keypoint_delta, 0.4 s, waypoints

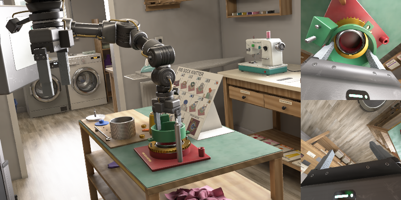R -213 131 821, 0 100 0, 8 0 100, 110. L 24 449 1452, 0 100 0, 69 0 -73, 99. Base. Camera 557, -2 22 98, 99 10 0

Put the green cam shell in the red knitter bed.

R499500500 L499512499508501494494500509 B500500500
